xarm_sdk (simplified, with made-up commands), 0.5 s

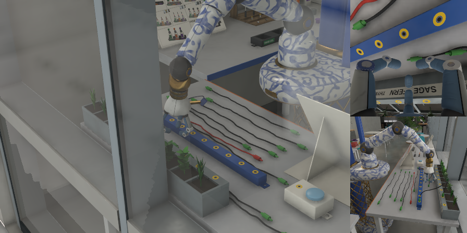R 616 -27 54, 2 -15 -99, 78 62 -8, 36, tips 0 -26 132, 22 12 132, -22 13 133. Base. Camera 1569 1372 1013, -50 -73 -47, -81 58 -5
arm.set_servo_cartesian([615.9, -26.7, 54.3, -175.7, 7.6, 128.9])
arm.set_gripper_position(212)
arm.move_thumb(0.0, -26.1, 132.4)
arm.move_index(22.1, 12.3, 132.5)
arm.move_middle(-22.3, 13.2, 132.5)
base.move(0.0, 0.0, 0.0)

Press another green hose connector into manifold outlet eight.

arm.set_servo_cartesian([619.1, -12.7, 41.7, -180.6, -8.4, 89.0])
arm.set_gripper_position(214)
arm.move_thumb(0.0, -26.2, 132.3)
arm.move_index(22.0, 12.6, 132.5)
arm.move_middle(-22.5, 13.5, 132.5)
base.move(0.1, 0.0, 0.0)
